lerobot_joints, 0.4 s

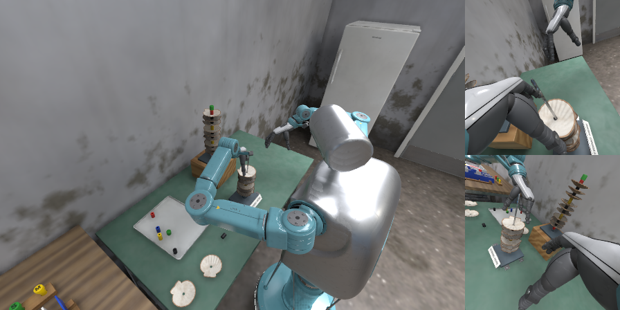R joints 105 81 -87 122 106 -57 11, 431 -253 267, -17 25 -95, 83 55 0, 96, tips 15 -13 123, 24 106 124, 7 106 125. L joints 89 26 -71 100 87 -65 20, 474 -27 247, -25 -16 -95, -55 83 0, 70, tips 15 12 123, 16 -101 125, 6 -44 75. Torso joints 248. Base. Camera 5 625 930, 51 -60 -61, -74 -67 4
{"right_j1.pos": 105.2, "right_j2.pos": 80.9, "right_j3.pos": -86.9, "right_j4.pos": 122.1, "right_j5.pos": 105.9, "right_j6.pos": -57.2, "right_j7.pos": 11.1, "right_grip.pos": 100, "right_thumb_x.pos": 15.0, "right_thumb_y.pos": -12.6, "right_thumb_z.pos": 122.8, "right_index_x.pos": 23.6, "right_index_y.pos": 106.0, "right_index_z.pos": 124.1, "right_middle_x.pos": 6.5, "right_middle_y.pos": 106.3, "right_middle_z.pos": 125.3, "left_j1.pos": 88.9, "left_j2.pos": 25.7, "left_j3.pos": -71.3, "left_j4.pos": 99.9, "left_j5.pos": 86.7, "left_j6.pos": -65.0, "left_j7.pos": 20.4, "left_grip.pos": 73, "left_thumb_x.pos": 15.3, "left_thumb_y.pos": 12.3, "left_thumb_z.pos": 123.0, "left_index_x.pos": 15.7, "left_index_y.pos": -101.0, "left_index_z.pos": 125.3, "left_middle_x.pos": 6.2, "left_middle_y.pos": -43.6, "left_middle_z.pos": 75.1, "t1.pos": 248.2, "forward.pos": 0.0, "left.pos": 0.0, "turn_left.pos": 0.0}

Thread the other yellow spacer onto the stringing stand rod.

{"right_j1.pos": 105.2, "right_j2.pos": 80.9, "right_j3.pos": -86.9, "right_j4.pos": 122.1, "right_j5.pos": 105.8, "right_j6.pos": -57.2, "right_j7.pos": 11.1, "right_grip.pos": 100, "right_thumb_x.pos": 15.4, "right_thumb_y.pos": -12.3, "right_thumb_z.pos": 123.2, "right_index_x.pos": 23.6, "right_index_y.pos": 106.2, "right_index_z.pos": 124.1, "right_middle_x.pos": 6.5, "right_middle_y.pos": 106.5, "right_middle_z.pos": 125.3, "left_j1.pos": 89.2, "left_j2.pos": 29.6, "left_j3.pos": -69.6, "left_j4.pos": 99.6, "left_j5.pos": 90.0, "left_j6.pos": -66.5, "left_j7.pos": 16.7, "left_grip.pos": 51, "left_thumb_x.pos": 15.5, "left_thumb_y.pos": -4.4, "left_thumb_z.pos": 124.2, "left_index_x.pos": 15.3, "left_index_y.pos": -87.6, "left_index_z.pos": 125.3, "left_middle_x.pos": 6.5, "left_middle_y.pos": -43.8, "left_middle_z.pos": 73.9, "t1.pos": 248.7, "forward.pos": 0.0, "left.pos": 0.0, "turn_left.pos": 0.0}
